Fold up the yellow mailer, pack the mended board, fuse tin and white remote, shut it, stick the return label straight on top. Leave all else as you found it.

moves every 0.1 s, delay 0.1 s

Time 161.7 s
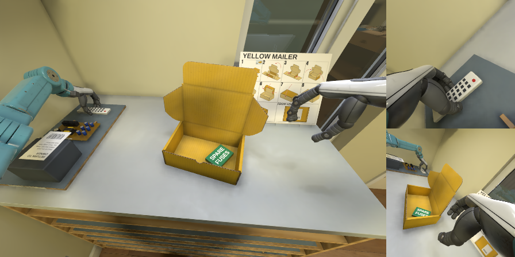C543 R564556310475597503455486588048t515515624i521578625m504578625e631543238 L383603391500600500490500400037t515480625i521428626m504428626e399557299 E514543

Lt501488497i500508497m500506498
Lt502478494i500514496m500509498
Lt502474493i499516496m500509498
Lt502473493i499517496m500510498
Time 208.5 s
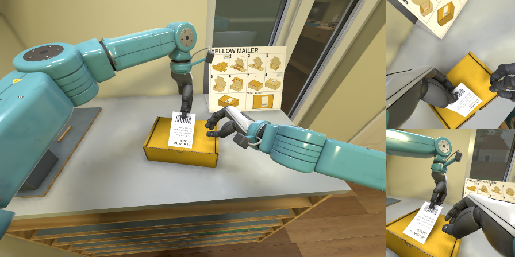C543 R514576328437572527507470595009t515535624i521559626m504559625e612558265 L495576345491571430491429430000t515460623i521448625m504449624e441530315 E514543

R498501500 L501513507
R490505501 L501517508
R479510502 L500517508
R469514503 L500517506
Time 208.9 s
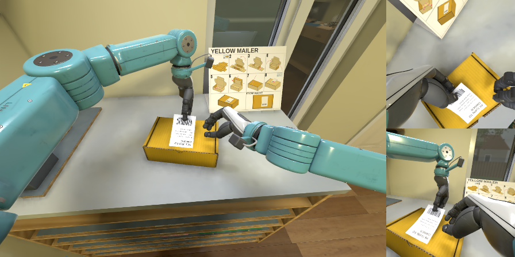C543 R511577328436572527506470595009t515535624i521559626m504559625e610558266 L495581347491570430492429430000t515460623i521448625m504449624e442533316 E514543

R464516504 L501515504
R471518503e474514513 L500509502
R481519502
R491518500 L500500500
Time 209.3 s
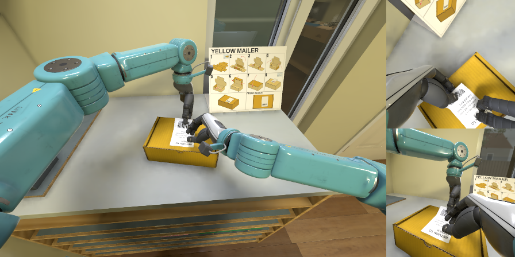C543 R499584329437572527506470595009t515535624i521559626m504559625e599565273 L495586349491570430492429430000t515460623i521448625m504449624e444536316 E514543

R497515500
R500509500
R501508500t499498501
hold
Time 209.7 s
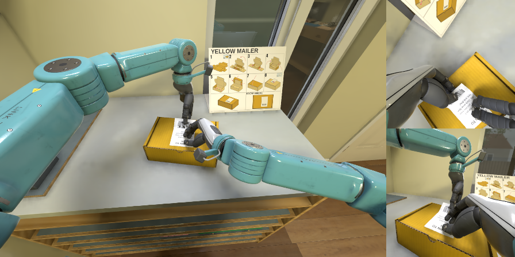C543 R497588329436572528506469595008t516536624i521559626m505560625e597569273 L495586349492571430492429430000t515460623i521448625m504449624e444536316 E514543

Rt499497501
Rt498496501m499500501
L501500501500501500500
Rt498495501 L503500501500502500500
L504500501500503500500
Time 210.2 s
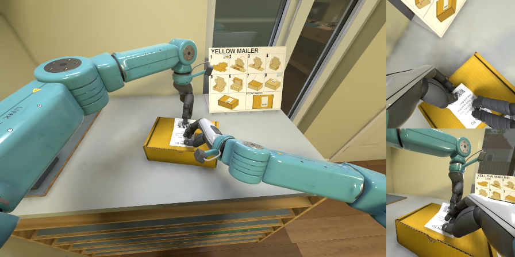C543 R497587329436572528506468595008t516536624i521559626m504560625e597569273 L495586349491571430492429430000t515460623i521448625m504449624e444536316 E514543

Rt498495501 L504500501500503500500
Rt498494501
Rt497494501 L503500500500501499500
Rm499500501
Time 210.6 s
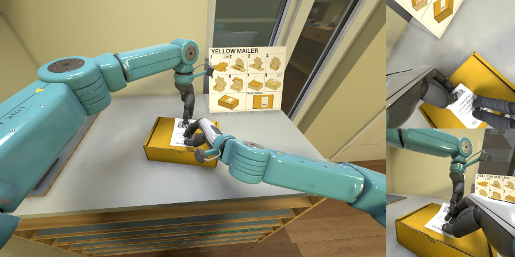C543 R497587329436572528506468595008t516536624i521559626m504559625e597569273 L496586349489571430490429430000t514460623i521448624m504450624e446536316 E514543

Rt497493501
R501507500
R500502500 L503500501499500499500
R499497500t497493501 L503500501499500497500
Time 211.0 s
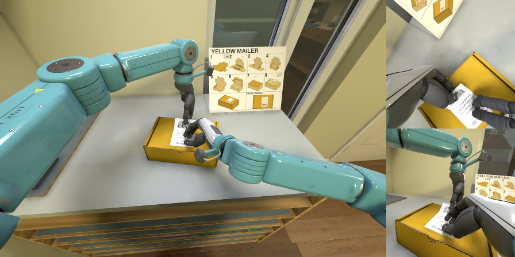C543 R497587329436572528507468595009t516535624i521559626m504559625e597569273 L496586349489571430489429430000t514460623i521448624m504450624e445536316 E514543

R493494500m500501501 L502500500500501496500t502490497m500504499
R487494500 L500499500500501496500
R490496500t501502500m501500500
Rt502505500m501500499e497496503
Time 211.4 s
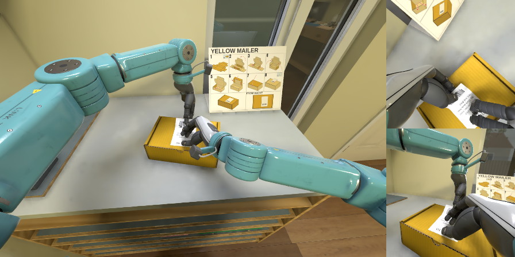C543 R494585329436572527506470595015t513529625i521559626m504560626e594568274 L496586349492571430485430431000t515460623i521448625m504450625e444536316 E514543

hold
hold
R500504501500501500500
R501508501
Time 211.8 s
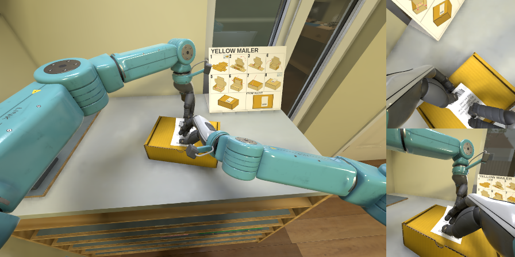C543 R494585329437572527507470595011t515534625i521559626m504560625e593567275 L496586349492571430484430431000t515460623i521448625m504450625e443536316 E514543

R501510501500502500500
R501509501 L499500499t501492497i499504498m501503498
R500508501t499499500 L499497497t500497499i500501499m500501499
L499495495t500501500i500499500m500499500
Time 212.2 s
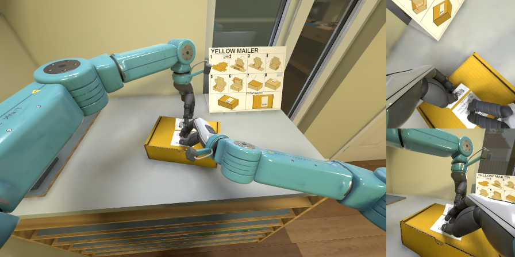C543 R494587330437572529509469595009t517535625i521559626m505560625e593569275 L496586349492571430484430431000t515460624i521448625m504449625e443537316 E514543

Rt497498500 L499493494t500501500i500499500e493494499
Rm499500501 L499493495e495492499
Rt496497500 L499495497t500500499i500500499m500500499
Rm499500501 Lt500503500i500497500m500498499
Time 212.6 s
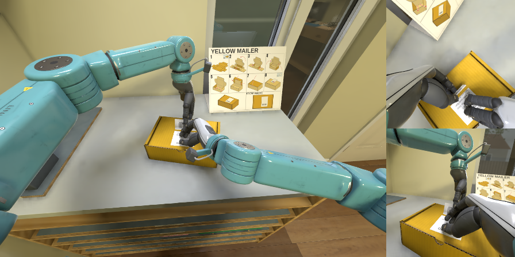C543 R494588330437572529509469595009t517535624i521559626m505560625e593570274 L496583347492571430485430431002t515462624i521445625m503446626e441535316 E514543

Rt496497500m499500501 Lt500511500i500490500m500491500
Lt500519500i500484500m500484499
Rt495497500 Lt500517500i500478499m501478497
Lt500510500i499479499m501487499
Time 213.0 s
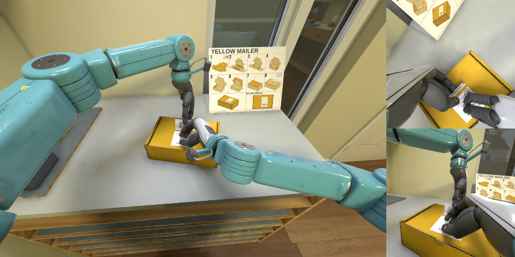C543 R494588330437572530509468594009t516535624i521559626m504559625e593570274 L496583346492571430484430431018t515471624i521438624m503437626e440534316 E514543

Li499483499m501495500
Rm500501502 L501501501
L501501504i500504501
Rt495497501 L502501507i501508502m500500501
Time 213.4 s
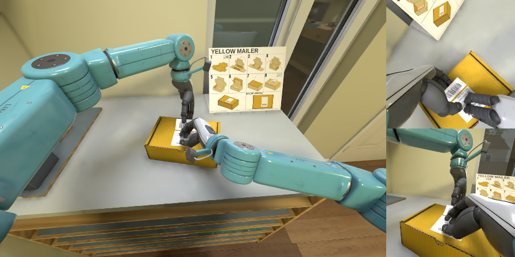C543 R494588330437572530509468594010t516534624i521559626m504559625e593570274 L496582347492571430485430431045t515481624i520417623m504425625e441534316 E514543

L502501507i501509502
Li501505501
R500508500 Li500502500
hold
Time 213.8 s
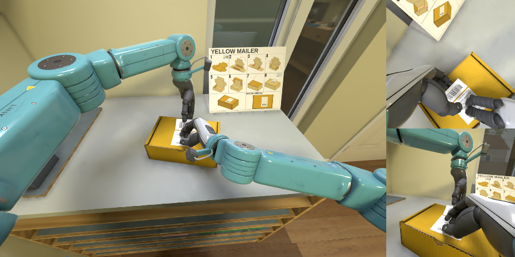C543 R494587330437572530509468594009t515535624i521559626m504560626e593570275 L496583348492570430485429431040t515481624i521426625m504427626e443534316 E514543

L500500502t500503500i500497500m500494500
Rt495496501 L500499499i500496500m500493500
Rt495495501m499500500 L499498497i500497500m500493500
L499497497t500505500i500495500m500491500
